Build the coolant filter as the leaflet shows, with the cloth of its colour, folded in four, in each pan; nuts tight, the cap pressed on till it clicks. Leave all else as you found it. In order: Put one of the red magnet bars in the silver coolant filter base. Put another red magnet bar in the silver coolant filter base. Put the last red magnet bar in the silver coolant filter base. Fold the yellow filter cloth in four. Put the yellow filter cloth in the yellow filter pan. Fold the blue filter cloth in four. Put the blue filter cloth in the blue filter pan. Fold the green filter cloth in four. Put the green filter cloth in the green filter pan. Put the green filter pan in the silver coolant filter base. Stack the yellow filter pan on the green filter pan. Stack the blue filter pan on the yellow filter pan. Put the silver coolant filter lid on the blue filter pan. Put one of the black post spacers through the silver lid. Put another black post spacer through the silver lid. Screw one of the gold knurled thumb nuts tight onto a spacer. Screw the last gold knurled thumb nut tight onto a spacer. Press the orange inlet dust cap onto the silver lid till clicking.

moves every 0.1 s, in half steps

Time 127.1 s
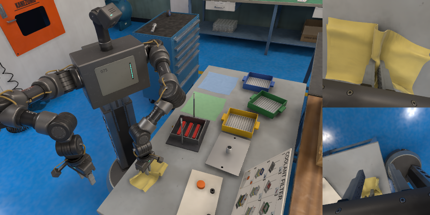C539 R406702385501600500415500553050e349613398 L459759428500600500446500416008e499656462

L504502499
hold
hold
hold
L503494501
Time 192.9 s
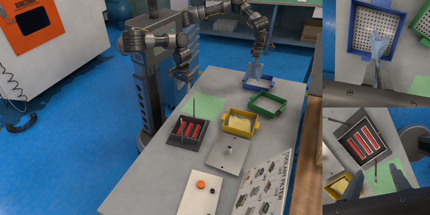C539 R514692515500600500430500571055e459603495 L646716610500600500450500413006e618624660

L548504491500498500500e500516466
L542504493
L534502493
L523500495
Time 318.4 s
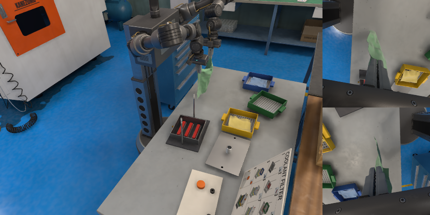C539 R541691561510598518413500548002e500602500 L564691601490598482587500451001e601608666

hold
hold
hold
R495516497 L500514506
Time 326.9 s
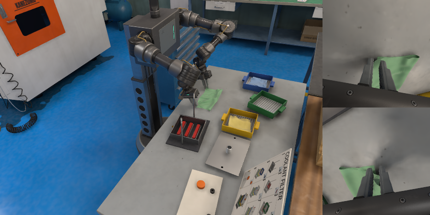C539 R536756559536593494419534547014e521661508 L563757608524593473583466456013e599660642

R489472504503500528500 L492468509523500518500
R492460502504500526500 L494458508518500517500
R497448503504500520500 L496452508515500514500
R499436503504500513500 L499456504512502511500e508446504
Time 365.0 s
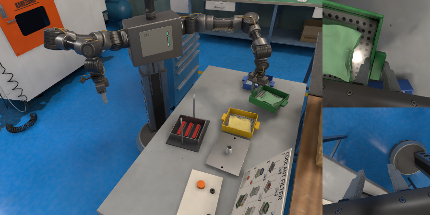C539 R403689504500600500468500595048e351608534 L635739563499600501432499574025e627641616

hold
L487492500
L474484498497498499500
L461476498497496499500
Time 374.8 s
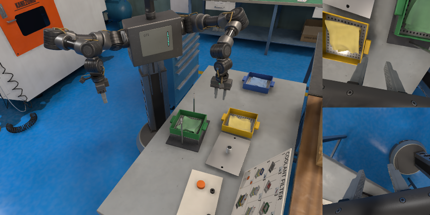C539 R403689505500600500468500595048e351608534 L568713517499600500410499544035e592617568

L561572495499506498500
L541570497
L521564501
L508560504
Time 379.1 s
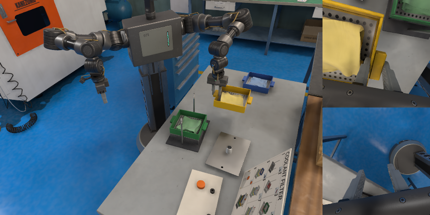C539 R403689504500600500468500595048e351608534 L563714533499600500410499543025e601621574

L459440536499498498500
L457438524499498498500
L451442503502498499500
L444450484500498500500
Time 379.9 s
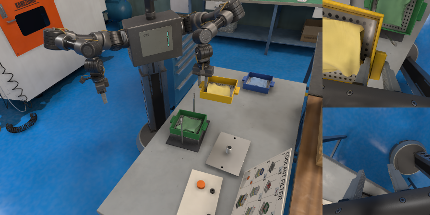C539 R403690504500600500468500595048e351608534 L541695529499600501408499540025e586605568

L437474460497498499500e436486466
L437478460e435488466
L437484461e433492469
L436488464e432494472
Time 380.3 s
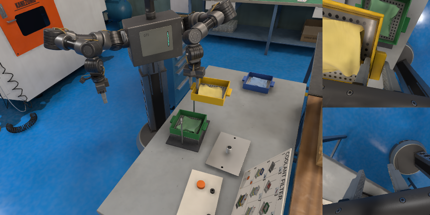C539 R403690504500600500468500595048e351608534 L527691520499600501408499539025e572603562

L440492469
L443496474
L445500478
L445500480
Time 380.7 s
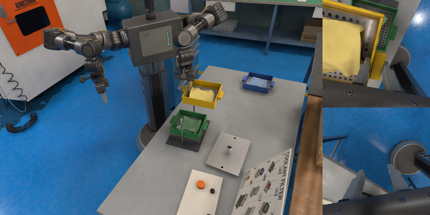C539 R403689504500600500468500595048e351608534 L515691515499600500408499539025e560603556

L445500480
L444502482
L444504482
L444506482
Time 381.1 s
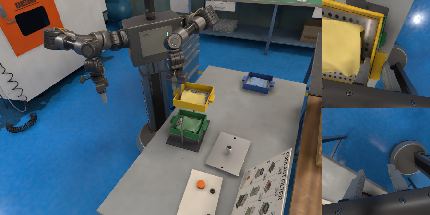C539 R403689504500600500468500595048e351608534 L503692511499600500408499539025e549605553

L451512484
L460522488
L479536494
L493548498
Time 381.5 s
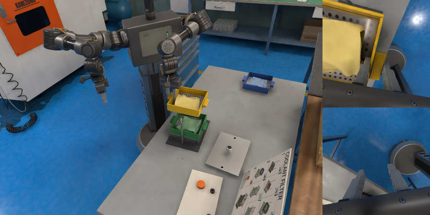C539 R402690504500600500468500595048e351608534 L496698508499600500408499540025e540609550

L503554501
L503554501
L503552501
L498552501
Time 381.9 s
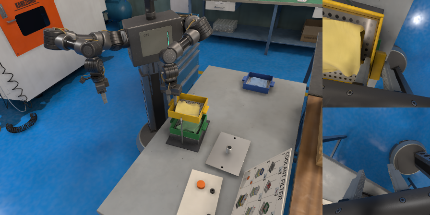C539 R403689504500600500468500595048e351608534 L496710508499600500408499540025e541617547

L500552500
L501552502
L503548501
L502540499
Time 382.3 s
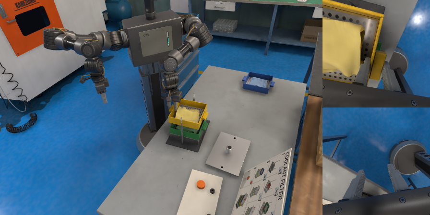C539 R403689504500600500468500595048e351608534 L496721508499600500408499540025e540625545

L500530500
L500522500
L501512502
hold
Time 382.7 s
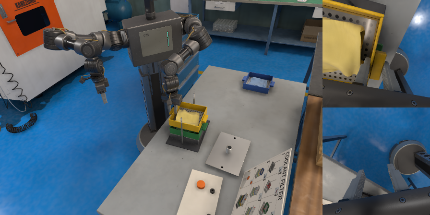C539 R403689504500600500468500595048e351608534 L496725508499600500408499540025e540629545

L501498502499500496500
hold
L500496500
hold
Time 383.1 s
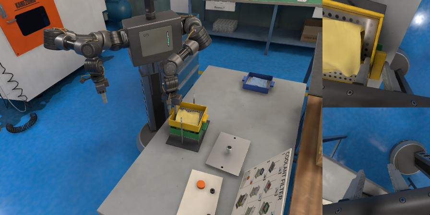C539 R403689504500600500468500595048e351608534 L496725508500600500408500540025e539629545

L500502500
L500510500
L501516502499498498500
L502514499
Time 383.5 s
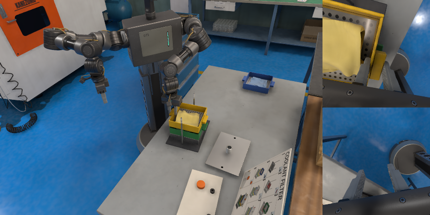C539 R403689504500600500468500595048e351608534 L496728509500600500408500539025e539631544

L502510499
L500508500
L501508502
L501508502
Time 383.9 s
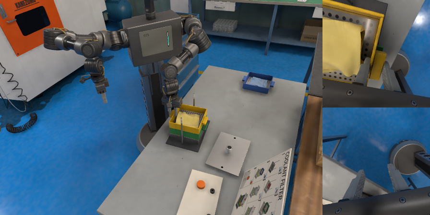C539 R403689504500600500468500595048e351608534 L496730508500600500408500539025e539632544

L500506500
L500504500
hold
hold
L501504502500500500510
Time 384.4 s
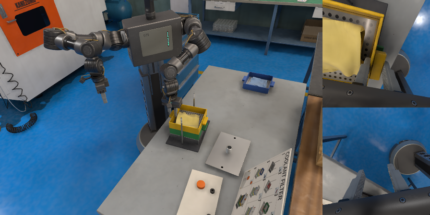C539 R403689505500600500468500595048e351608534 L496730508500600500408500539025e538633544

hold
hold
hold
hold
hold
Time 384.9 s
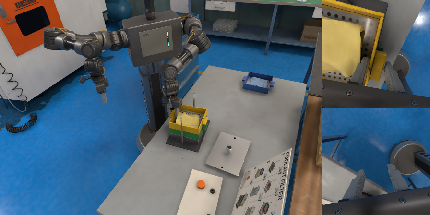C539 R403689504500600500468500595048e351608534 L496731508500600500408500539035e538633544

L500480500
L502460499
L502442499
L503434501
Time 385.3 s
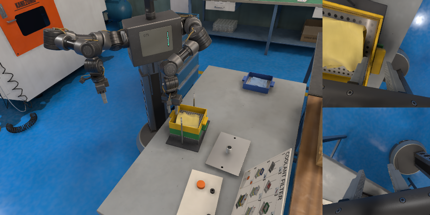C539 R403689504500600500468500595048e351608534 L496724508500600500408500539035e539628545

L509424503
L519418507
L542418512
L561426518
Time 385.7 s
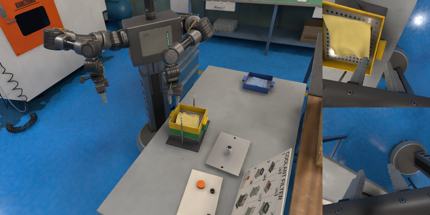C539 R402690504500600500468500595048e351608534 L501708510500600500408500539035e545617548

L581450524
L595476528
L604494529
L605498531
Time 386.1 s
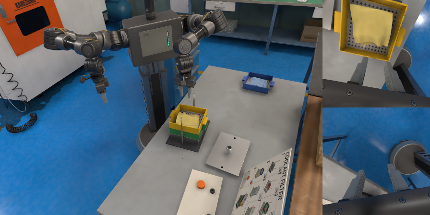C539 R403689505500600500468500595048e351608534 L519701515500600500408500539035e563611554

L604500536
L603500538e586490546
L603502545
L601506547
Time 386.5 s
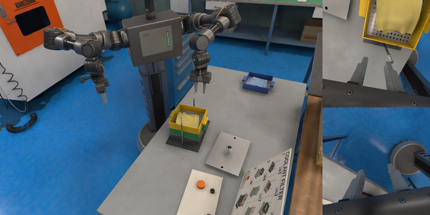C539 R403689504500600500468500595048e351608534 L538701522500600500408500539035e582609564

L600518550
L600528550
L596536551
L594540552e568524560
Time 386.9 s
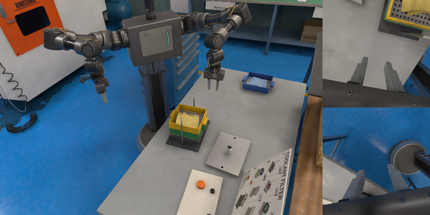C539 R403689504500600500468500595048e351608534 L561706533500600500408500539035e599613576

L592544552e564526561
L589544553e561528564
L587544556e557534566
L586544558e555532573
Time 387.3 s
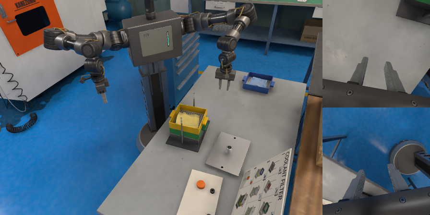C539 R403689505500600500468500595048e351608534 L578714543500600500408500539035e612619589

L583540563e553530580
L578534567e550538585
L576528574e546542590
L573522575500502500500
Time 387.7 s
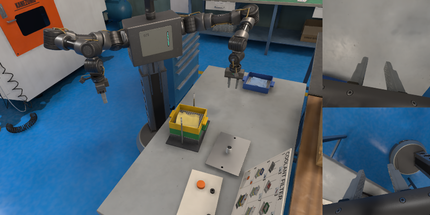C539 R403689504500600500468500595048e351608534 L597723559500600500408500539035e623627607

L567516577500504500500
L564514582500504500500
L559512586500506500500
L557512587500506500500
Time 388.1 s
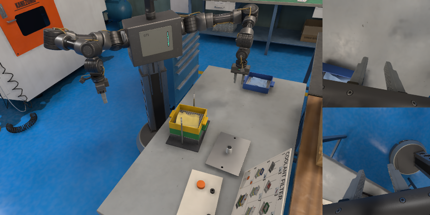C539 R403689504500600500468500595048e351608534 L610726576499600500409500542035e628633629

L555512587502506499500
L554512588501506497500
L552514588499506498500
L550516589500506500500
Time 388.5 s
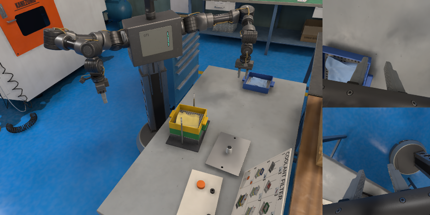C539 R403689504500600500468500595048e351608534 L620728592500600500411500546035e628641651

L547520588502506499500
L547524586502506499500e481534584
L541528575e480518569
L535530562e485504551
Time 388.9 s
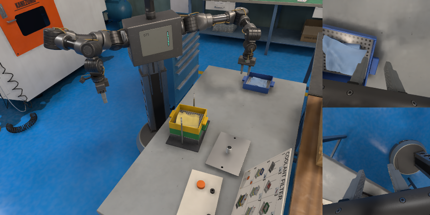C539 R403689505500600500468500595048e351607533 L630733610499600500413500549035e624648669

L525532546e490498533
L519536534e493498519
L513540521
L508544512
